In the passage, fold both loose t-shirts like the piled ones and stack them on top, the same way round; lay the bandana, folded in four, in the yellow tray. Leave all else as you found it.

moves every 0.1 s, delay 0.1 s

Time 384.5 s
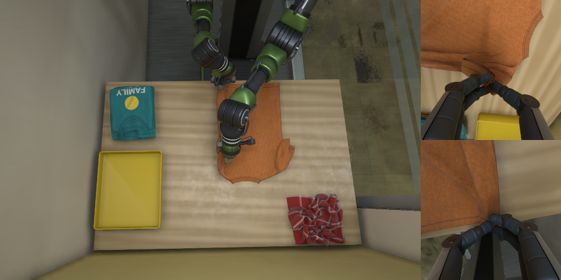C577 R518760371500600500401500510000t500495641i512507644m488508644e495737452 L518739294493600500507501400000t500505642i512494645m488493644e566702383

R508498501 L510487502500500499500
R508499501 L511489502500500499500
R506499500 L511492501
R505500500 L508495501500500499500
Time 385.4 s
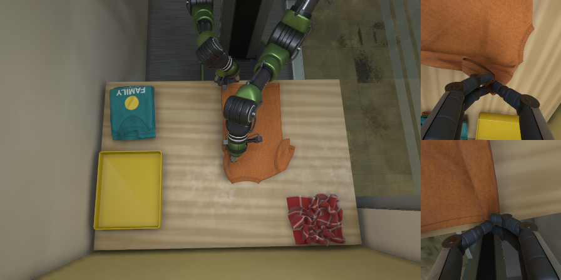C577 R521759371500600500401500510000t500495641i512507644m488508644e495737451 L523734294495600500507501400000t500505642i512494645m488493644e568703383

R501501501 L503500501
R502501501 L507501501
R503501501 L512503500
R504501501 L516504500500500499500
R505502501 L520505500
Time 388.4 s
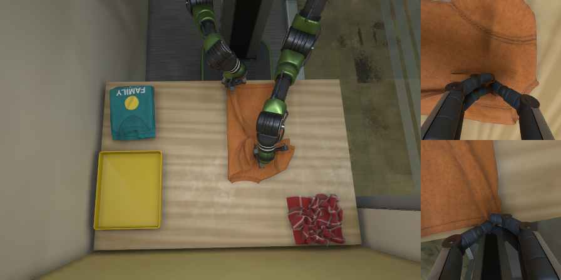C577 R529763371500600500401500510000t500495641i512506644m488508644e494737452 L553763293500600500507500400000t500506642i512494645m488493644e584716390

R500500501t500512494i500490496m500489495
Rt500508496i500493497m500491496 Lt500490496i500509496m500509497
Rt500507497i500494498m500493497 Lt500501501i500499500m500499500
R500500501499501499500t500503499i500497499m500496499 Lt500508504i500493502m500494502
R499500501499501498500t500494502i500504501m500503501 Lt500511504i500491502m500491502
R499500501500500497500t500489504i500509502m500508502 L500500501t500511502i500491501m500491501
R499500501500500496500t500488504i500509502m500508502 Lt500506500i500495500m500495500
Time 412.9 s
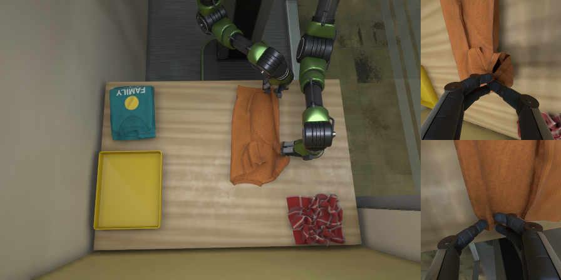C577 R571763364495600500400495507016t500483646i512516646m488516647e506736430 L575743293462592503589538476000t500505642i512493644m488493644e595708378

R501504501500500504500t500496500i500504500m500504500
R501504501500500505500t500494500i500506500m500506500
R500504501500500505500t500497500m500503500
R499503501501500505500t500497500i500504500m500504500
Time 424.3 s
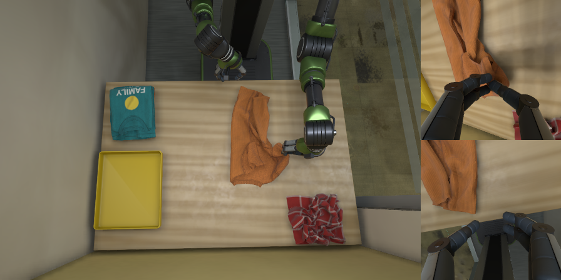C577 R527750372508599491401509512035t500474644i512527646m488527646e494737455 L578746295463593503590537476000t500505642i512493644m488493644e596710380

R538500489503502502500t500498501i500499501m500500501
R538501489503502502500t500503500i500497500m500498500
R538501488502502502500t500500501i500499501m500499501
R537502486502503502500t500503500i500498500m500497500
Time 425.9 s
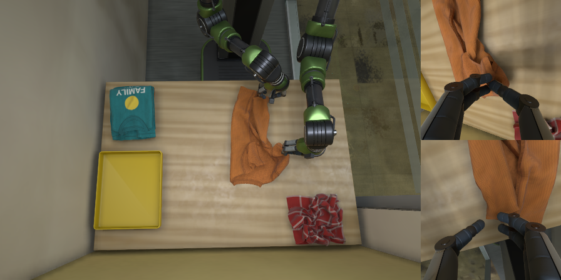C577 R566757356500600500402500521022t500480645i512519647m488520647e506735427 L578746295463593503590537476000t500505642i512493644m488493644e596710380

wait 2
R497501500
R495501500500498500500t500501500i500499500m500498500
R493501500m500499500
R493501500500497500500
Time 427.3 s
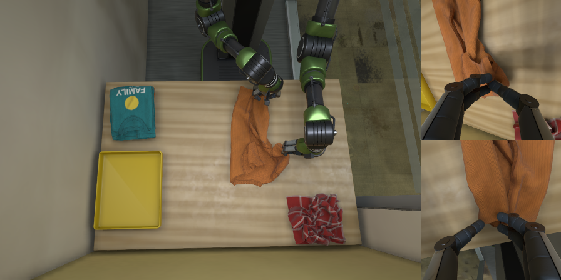C577 R560758355500600500401500513021t500480645i512518647m488518647e505735427 L578746295463593503590537476000t500505642i512493644m488493644e596710380

R494503500
R494503500500497500500
R494504500
R494504500500497500500
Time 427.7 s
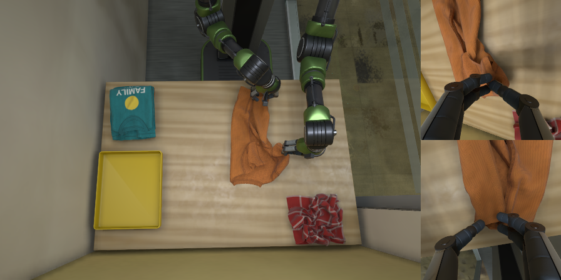C577 R558759354500600500400500510020t500481645i512518647m488518647e504736428 L578746295463593503590537476000t500505642i512493644m488493644e596710380

R494504500
R494504500500497500500
R494504499
R494504499500497500500
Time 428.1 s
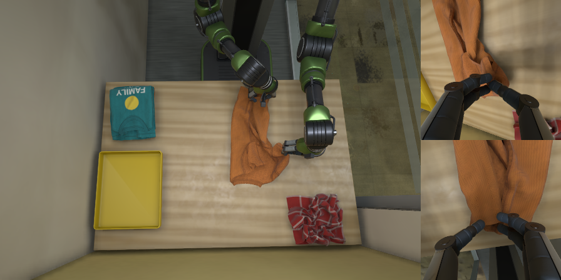C577 R556760354500600500400500507020t500481645i512518647m488518647e503736428 L578746295463593503590537476000t500505642i512493644m488493644e596710380

R494505500
R495505500500498500500
R495506500500498500500
R496506499
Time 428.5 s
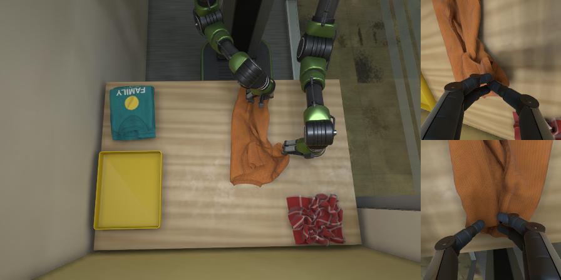C577 R554762354500600500400500504020t500481645i512518647m488518647e503736428 L578746295463593503590537476000t500505642i512493644m488493644e596710380

R496506500500498500500
R497506500
R497506500
R498507501
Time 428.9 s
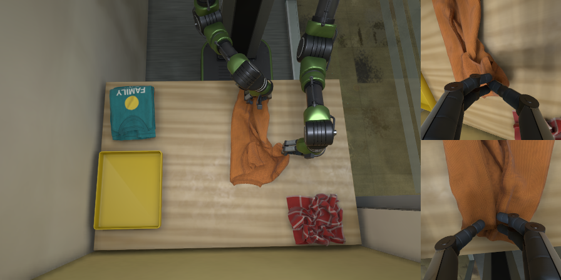C577 R553764353500600500400500501020t500481645i512518647m488518647e502736429 L578746295463593503590537476000t500505642i512493644m488493644e596710380

R499507501
R500508501
R500507500
R500506501
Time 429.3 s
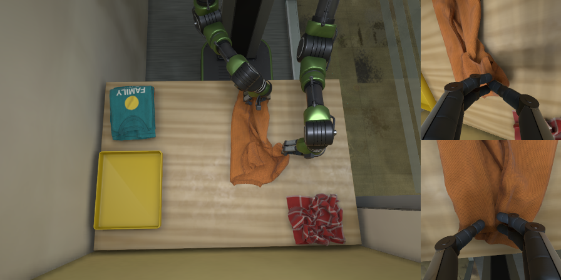C577 R552766353500600500400500501020t500481645i512518647m488518647e502736429 L578746295463593503590537476000t500505642i512493644m488493644e596710380

hold
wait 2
Rm500499500
R501501501t500506498i500495498m500495498
R502501501t500514495i500489496m500489496
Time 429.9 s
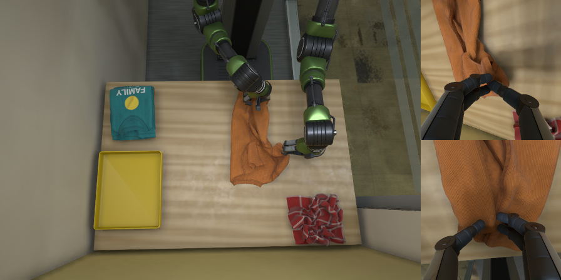C577 R552767353500600500400500501020t500481645i512518647m488518647e502736430 L578746295463593503590537476000t500505642i512493644m488493644e596710380

R503501500t500520491i500483494m500483494
Rt500518491i500485494m500485494
R502500501t500512494i500489496m500488495
R502500501499499500500
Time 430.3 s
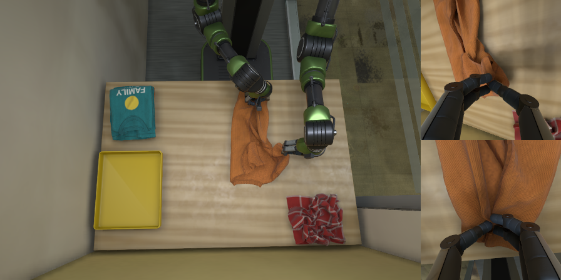C577 R553767353500600500400500501000t500494640i512507643m488508644e502736429 L578746295463593503590537476000t500505642i512493644m488493644e596710380

R503500501
Rt500512495
R502501501
Ri500491496m500488495
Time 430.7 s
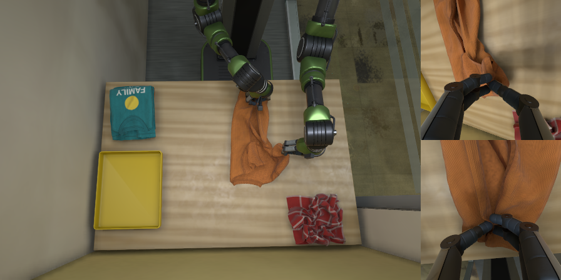C577 R554767353500600500400500500000t500494641i512507643m488508644e502736429 L578746295463593503590537476000t500505642i512493644m488493644e596710380

Rt500512494i500490496m500487495
hold
hold
Rt500513493i500489495
Rm500487494
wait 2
R500497501
R501494501500501500500 L501500501
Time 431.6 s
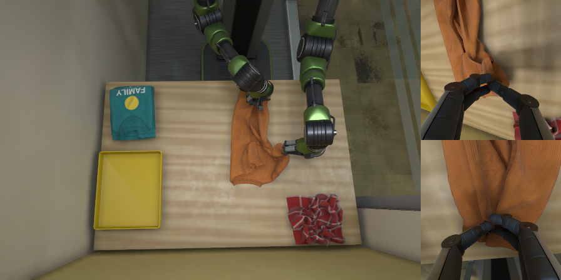C577 R554767353500600500400500500000t500494641i512506644m488508644e502736429 L578746295463593503590537476000t500505642i512493644m488493644e596710380

R501489501
R502486501 L502501501
R503483502500501501500 L503501501
R504482502 L504502500
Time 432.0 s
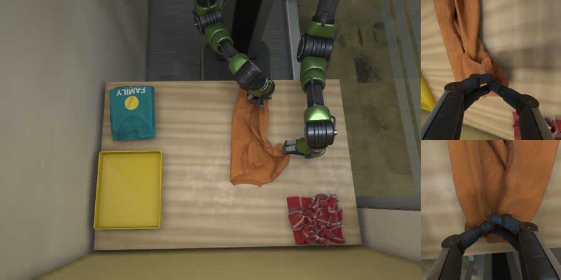C577 R554763353500600500400500501000t500494641i512506644m488508644e503736428 L579746295463593503590537476000t500505642i512493644m488493644e596710380

R505484503501501500500 L505502500
R507486503 L505502501
R510488504 L506503501
R513488506 L507504501499501500500
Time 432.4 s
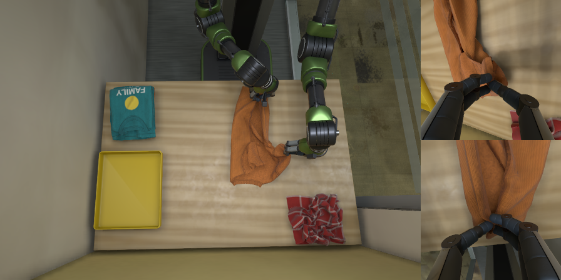C577 R556757354500600500400500502000t500494641i512506644m488508644e504735426 L580747295463593503590537476000t500505642i512493644m488493644e597711380

R516489507 L508505500
R519491507 L508505500499502501500
R520493508 L508506501
R520496508 L509506501499502501500
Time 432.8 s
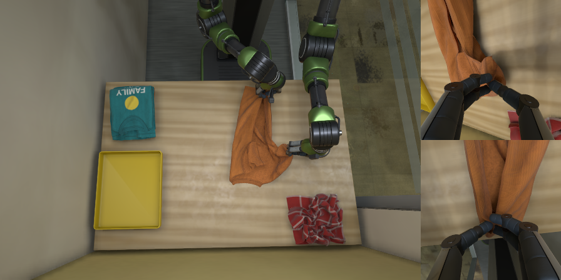C577 R562753356500600500400500502000t500494641i512506644m488508644e506735425 L583748294462592503589537474000t500505642i512493644m488493644e598711381

R519498508 L508506501499502501500
R519501509 L508506501499502501500
R519503509 L508506501
R519504510 L509506501499501501500
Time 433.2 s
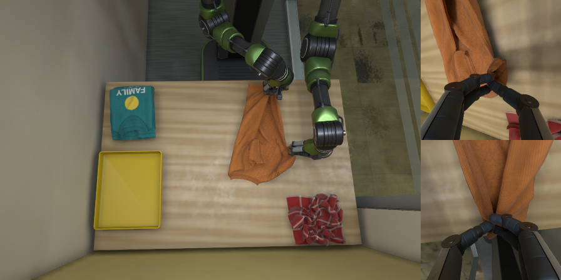C577 R569753359500600500400500502000t500494641i512506644m488508644e509734424 L586750295461592503588538472000t500505642i512493644m488493644e600712382

R518506510 L508507501499501501500
R518507509 L508507501499502501500
R517508508 L507507501
R516508507 L506507501
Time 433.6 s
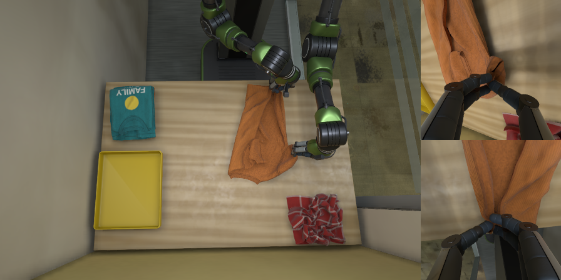C577 R576755362500600500400500502000t500494641i512506644m488508644e510734425 L589753295460592503587539470000t500505642i512493644m488493644e602713383

R515510507 L506508501499501500500
R514512506 L506508501
R513513505 L505507501
R511513505 L504506501500501500500
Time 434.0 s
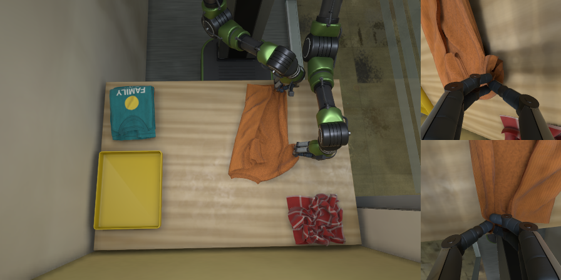C577 R582758364500600501400500502000t500494641i512506644m488508644e512734425 L592755295460592503587539469000t500505642i512493644m488493644e603714383

R508510503 L503505501
R505508503
R503505502 L500502501
L500501501
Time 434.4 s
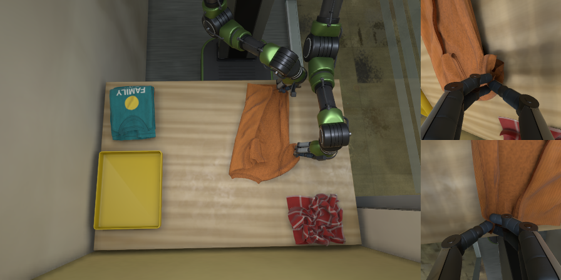C577 R585762365500600501400500502000t500494641i512506644m488508644e512734426 L593757295460591503586539468000t500505642i512493644m488493644e603714384

hold
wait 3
R499503500
R500506500499500500500
R500508501
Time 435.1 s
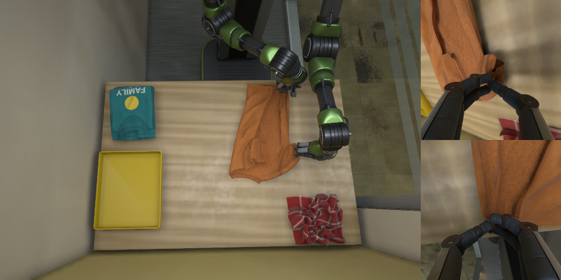C577 R585762365500600500400500502000t500494641i512506644m488508644e512734426 L593757295460591503586539468000t500505642i512493644m488493644e603714384

R500508501t500512494i500490496m500487495
R500506501t500511495i500491497m500488496
Rt500510496i500492497m500489496
Rt500506497i500496498m500493497
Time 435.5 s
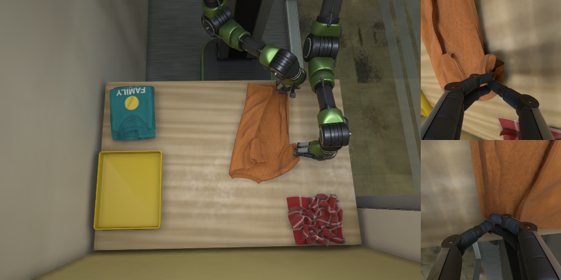C577 R585765365500600500400500502000t500494642i512506644m488507645e512734427 L593757295460591503586539468000t500505642i512493644m488493644e603714384

R500500501t500496501i500504501m500502500
Rt500489503i500510502m500508501
Rt500488504i500511503m500509502
Ri500508502
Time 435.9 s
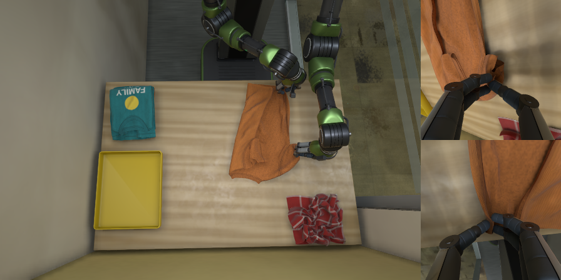C577 R585765365500600500400500502007t500488644i512512645m488512646e512734427 L593757295460591503586539468000t500505642i512493644m488493644e603714384

R499499500t500496501m500505501
R499497501m500502500
R499493501t500499500m500502500
R499487501
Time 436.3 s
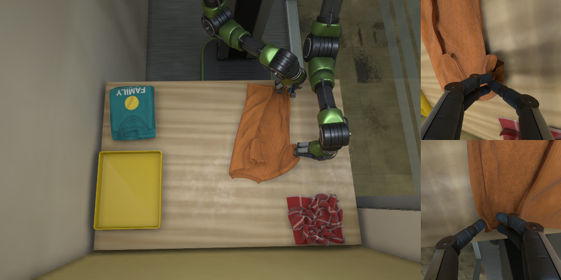C577 R585764365500600500400500502018t500481646i512517647m488517647e512734427 L593757295460591503586539468000t500505642i512493644m488493644e603714384

R499483501500501500500
R497485502500502500500
R495491503500502500500
R491497504500503500500
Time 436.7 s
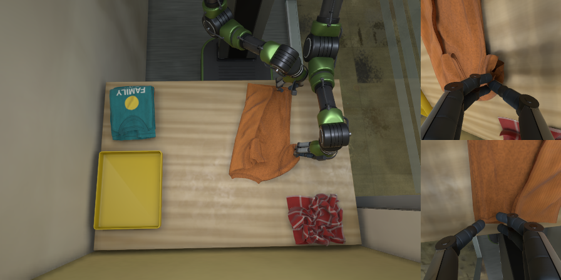C577 R584758365500600500400500504019t500481646i512517647m488518647e512734426 L593757295460591503586539468000t500505642i512493644m488493644e603714384

R486500504500503500500
R482501505500504500500
R480501506500504500500
R480502506500504501500
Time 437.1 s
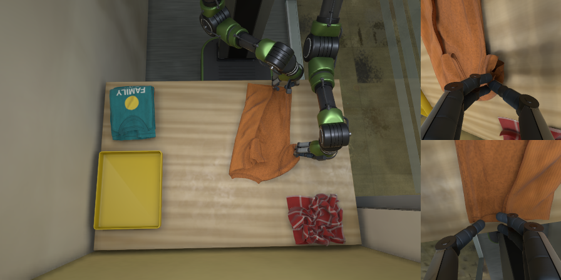C577 R579758367500600500400500508019t500481646i512517647m488518647e510735428 L593757295460591503586539468000t500505642i512493644m488493644e603714384

R480502505500504501500
R483504504500504500500
R486506503500504500500
R490506502500503500500
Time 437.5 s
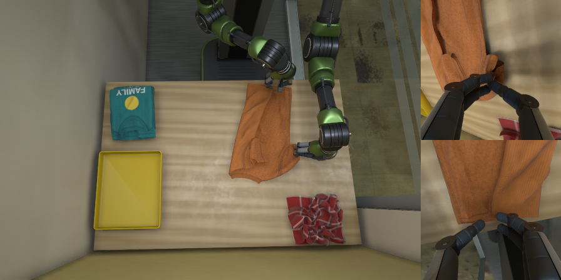C577 R572759368500600500401500514019t500481646i512517647m488518647e504736433 L593757295460591503586539468000t500505642i512493644m488493644e603714384

R493505502500503500500
R497504501
hold
hold
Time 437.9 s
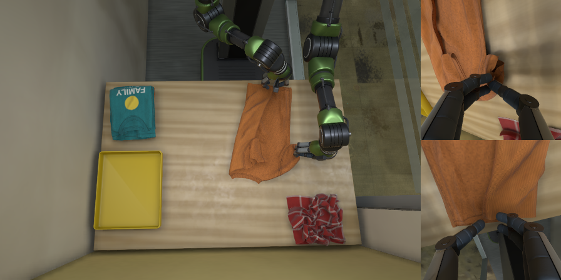C577 R570760368500600500401500516019t500481646i512517647m488518647e503737434 L593757295460591503586539468000t500505642i512493644m488493644e603714384

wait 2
R500501500
R501503498500502500500
R501504497500503500500
R502505496500503500500
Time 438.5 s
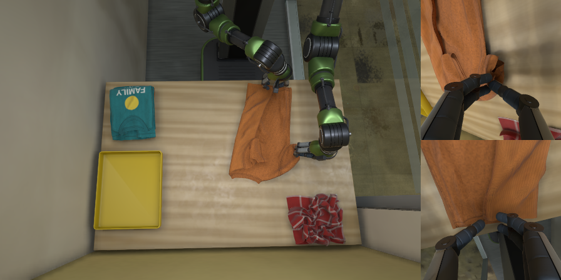C577 R571761368500600500402500517019t500481646i512517647m488518647e503737434 L593757295460591503586539468000t500505642i512493644m488493644e603714384

R502505496499503500500
R502506496499503500500
R501506497
R500507498500502500500
